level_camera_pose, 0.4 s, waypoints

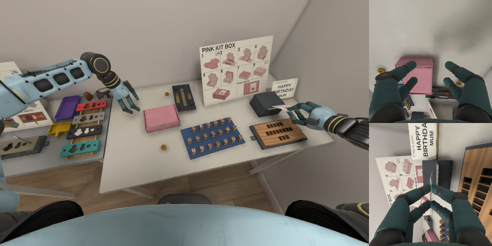R 474 426 355, -18 51 84, 10 86 -50, 0, tips 19 -4 130, 19 6 129, -19 5 129, -19 -5 130. L -242 453 410, 23 97 6, -26 0 97, 54, tips 18 35 131, 19 -35 131, -19 -35 131, -19 35 131. Base. Head 0 56. Camera 564, 0 83 56, 100 0 0
R619606339482551584510586450000t500500500i500500500m500500500r500500500 L440613353523597506474500597054t500500500i500500500m500500500r500500500 B500500500 E500500

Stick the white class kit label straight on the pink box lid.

R583604338480554582512584448000t500527481i500464472m500465472r500535471 L439613352523597506474500597054 E500499
